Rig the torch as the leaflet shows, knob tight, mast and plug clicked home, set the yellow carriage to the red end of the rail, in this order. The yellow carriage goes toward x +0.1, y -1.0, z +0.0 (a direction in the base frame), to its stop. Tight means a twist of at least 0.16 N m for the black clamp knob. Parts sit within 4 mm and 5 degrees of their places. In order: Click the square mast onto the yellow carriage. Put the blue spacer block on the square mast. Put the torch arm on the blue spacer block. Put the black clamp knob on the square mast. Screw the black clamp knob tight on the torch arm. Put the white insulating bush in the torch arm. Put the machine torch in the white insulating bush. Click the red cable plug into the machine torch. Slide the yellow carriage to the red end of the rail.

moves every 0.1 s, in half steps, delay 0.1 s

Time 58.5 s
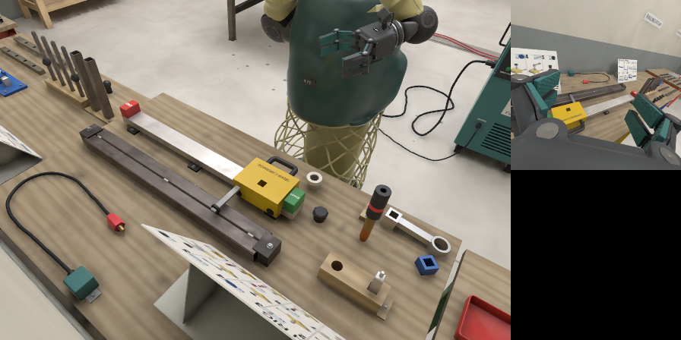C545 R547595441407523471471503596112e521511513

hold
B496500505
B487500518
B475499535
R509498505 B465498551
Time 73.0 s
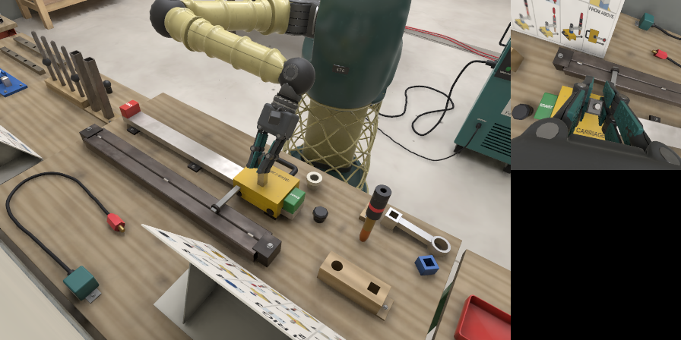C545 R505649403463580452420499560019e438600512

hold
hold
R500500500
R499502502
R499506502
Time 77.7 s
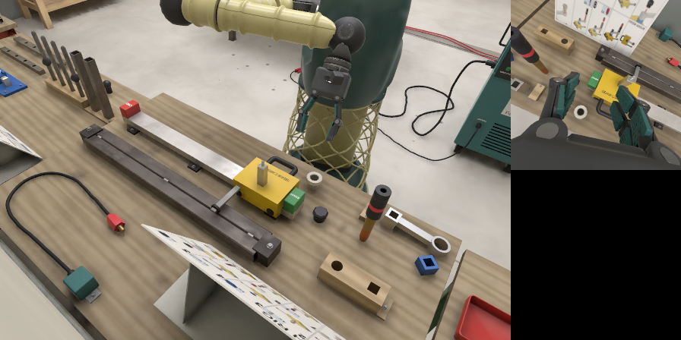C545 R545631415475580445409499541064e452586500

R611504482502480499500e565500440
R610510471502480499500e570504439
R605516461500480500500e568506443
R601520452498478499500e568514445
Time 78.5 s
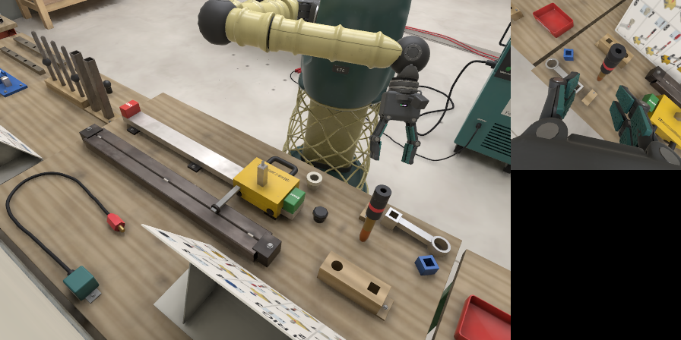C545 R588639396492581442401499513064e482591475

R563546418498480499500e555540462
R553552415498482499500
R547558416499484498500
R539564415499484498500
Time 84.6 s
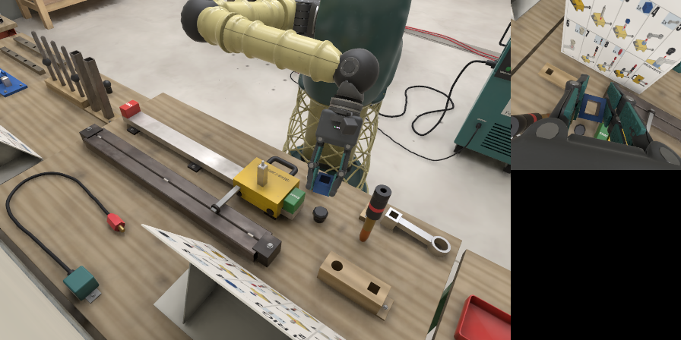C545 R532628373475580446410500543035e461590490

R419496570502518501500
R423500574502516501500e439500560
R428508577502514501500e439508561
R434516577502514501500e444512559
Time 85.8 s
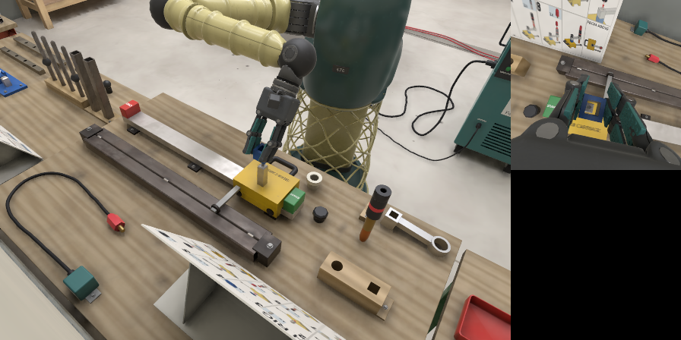C545 R504638403464581453421499561035e438594513

hold
hold
hold
hold
R502510501
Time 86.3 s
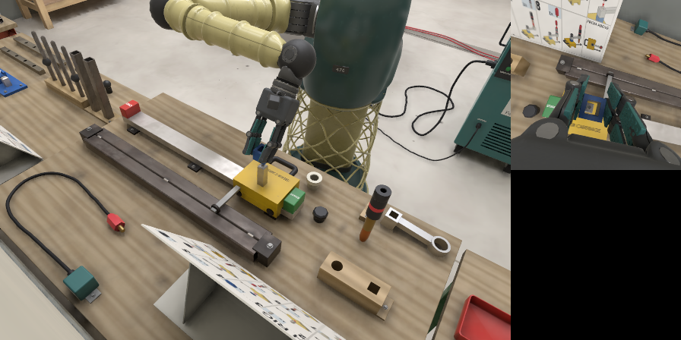C545 R504638403464581453421500561035e438594513

R502520499
R501528498
R500528500
R502522501
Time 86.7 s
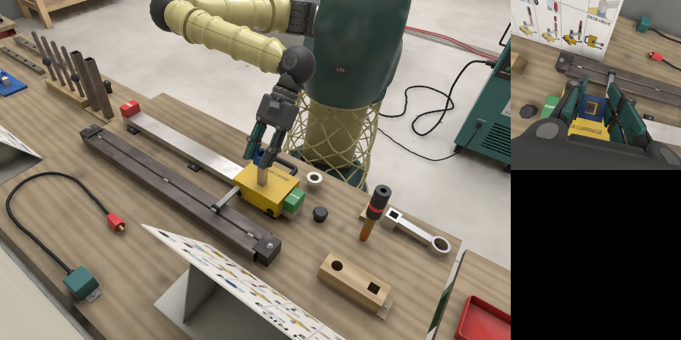C545 R504643403464581453420499561035e438596512

R502514501
R502512501
R500516500
R500524500
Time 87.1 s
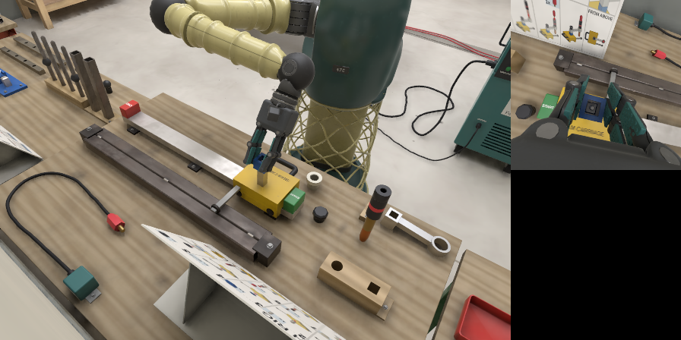C545 R504647403464581453421499561035e438598512

R500532500
R500540500e494526498
R500546500
R500546500
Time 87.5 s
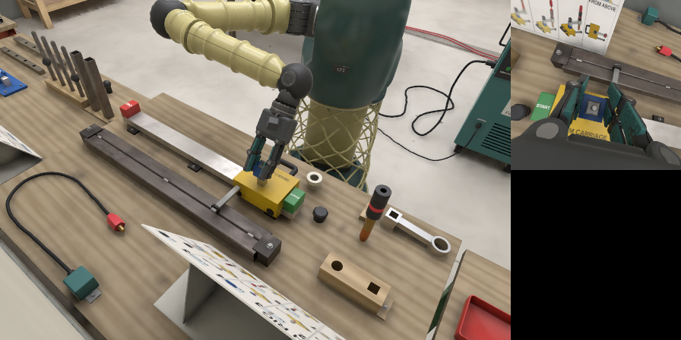C545 R504655403464581453420499561035e437602511

R502538501498500499500
R502528501
R500516500
R500506500
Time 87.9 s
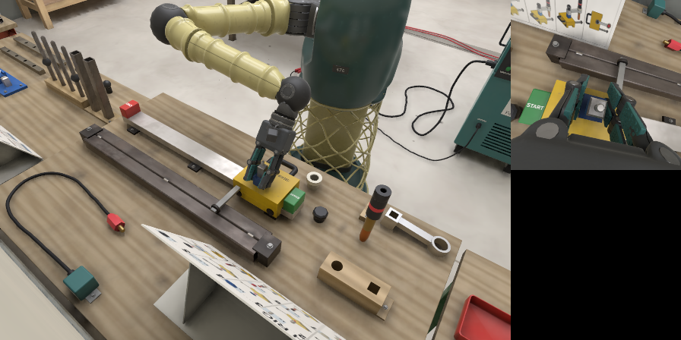C545 R504661403464581453421500561035e437605511

hold
hold
R500500500
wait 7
R500500500500500500529
hold
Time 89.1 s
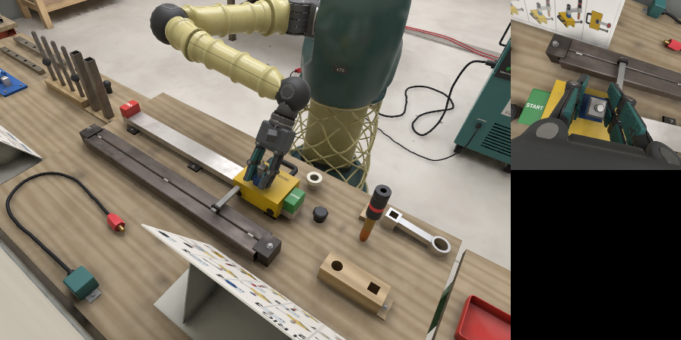C545 R504661403464581453420500561035e437605511

hold
hold
R503494503
R511480512500498500500
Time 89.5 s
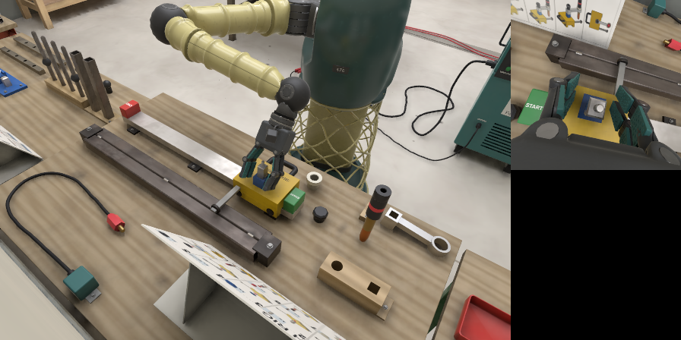C545 R504661403464581453421500561064e437605511

R521462523500494500500
R534440535500486500500
R547426540502476501500
R562420539504468501500
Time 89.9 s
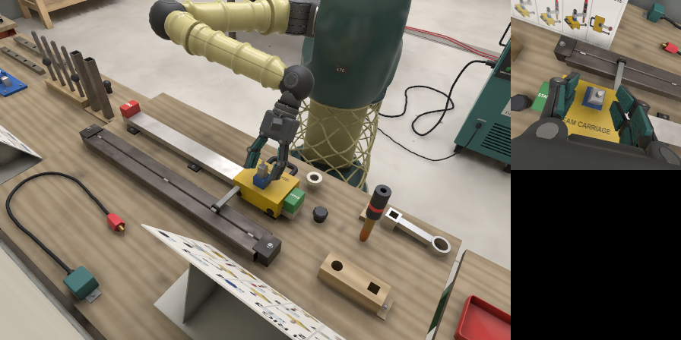C545 R509652409468581450416500554064e436598515

R570428531506464502500e505470506
R578442518506462502500
R581456509504462499500
R584468499504462499500
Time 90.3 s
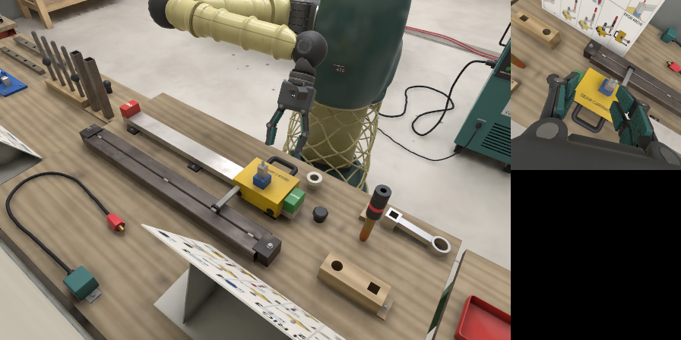C545 R525637414481582446405498530064e438592514

R584478491504460501500
R582488484504460501500e527502464
R579496479504460499500e525510463
R578504476504460499500e528514460
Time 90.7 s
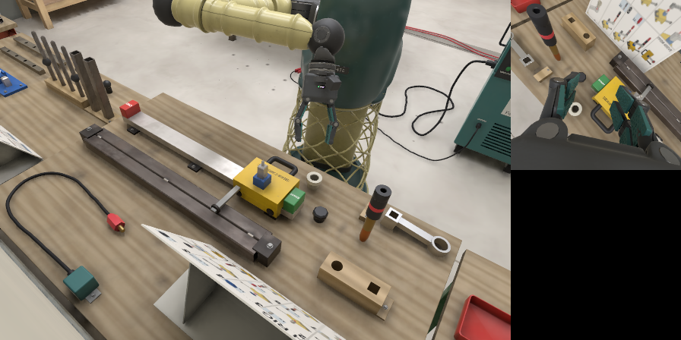C545 R542633412496584445400497502064e444591507

R576510476504462501500e531516459
R574516473504462501500
R572522473504460499500
R571528470502460499500
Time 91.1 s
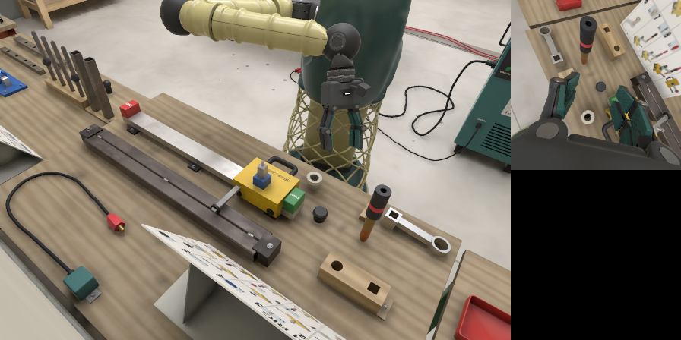C545 R558636406511586449404496473064e451595497

R569534470502460499500
R569544470504462501500e536542454
R570552468504462501500
R570566468504462499500
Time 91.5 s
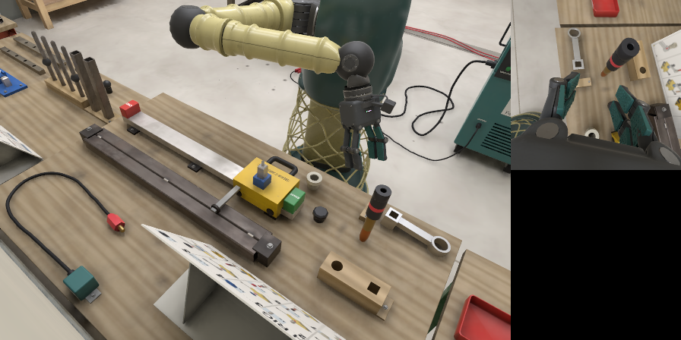C545 R573644400524587457416497446064e460603487

R566572467502462499500
R557576468502468501500
R546572471502474501500
R533556480500484500500e525546478
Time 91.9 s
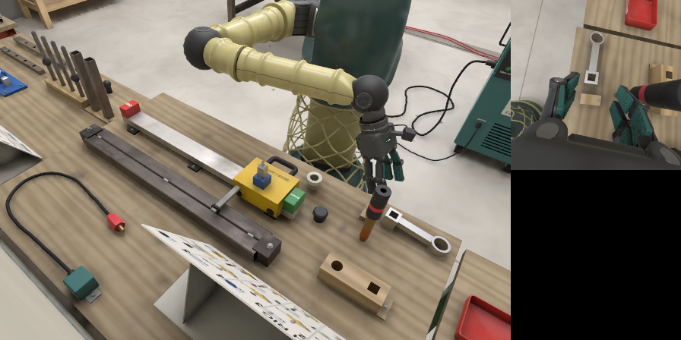C545 R586659393534588468432499426064e469613478

R520540487500490500500
R511524491
R508514494
hold
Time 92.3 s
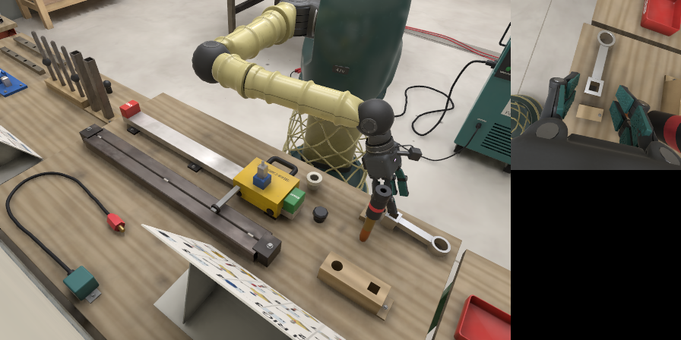C545 R590667390536588470437499422064e472618476

hold
hold
R500500500500498500500
hold
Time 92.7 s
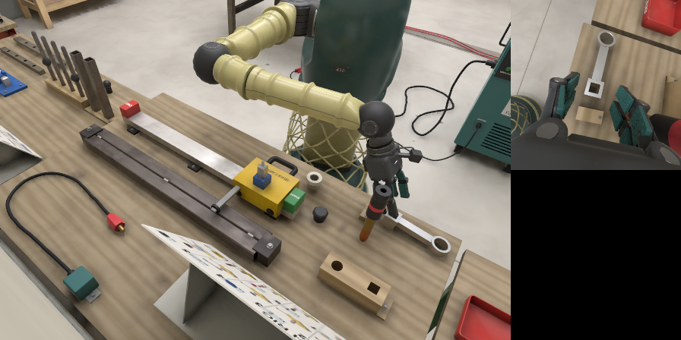C545 R591668390536588470437499422064e472618476

hold
R508516494
R516534488
R521548485
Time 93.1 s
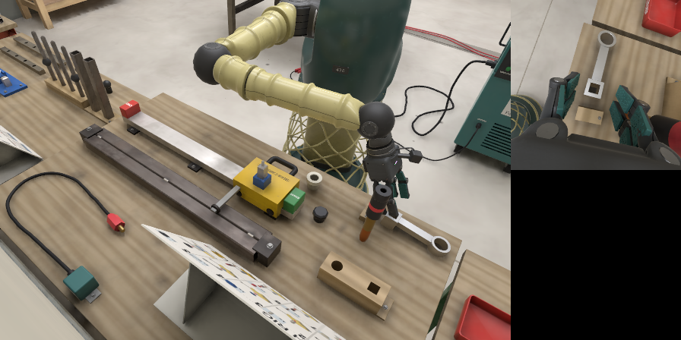C545 R592670389537588471438499421064e474620475

R521548485
R518538488
R511526491
R506516493
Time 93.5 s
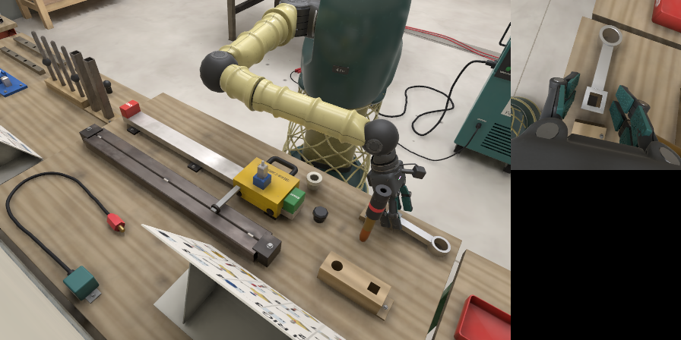C545 R596679386536588471438500422064e478624472

R505510497
hold
hold
hold
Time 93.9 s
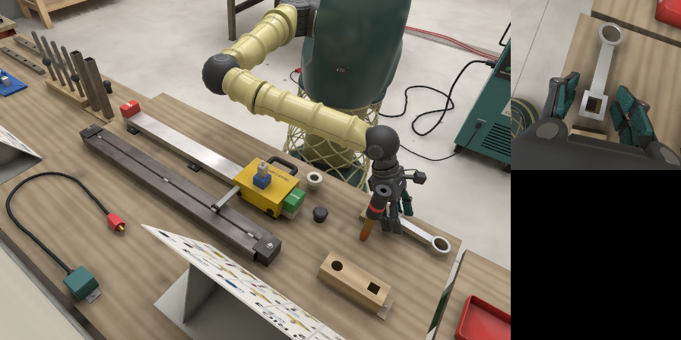C545 R596681385536588471438499422064e478625472

R500498500500500500460
hold
R502500501
hold
hold
